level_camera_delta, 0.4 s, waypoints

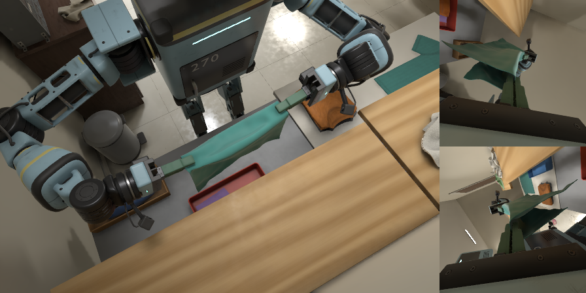R -103 572 195, 86 21 46, -25 97 2, 2. L 113 572 325, -87 18 -46, -9 -97 -21, 2. Base. Camera 1045, -5 93 37, 100 6 0

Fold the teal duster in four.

R500500500500500500501 L500500500500500500501 B500500500
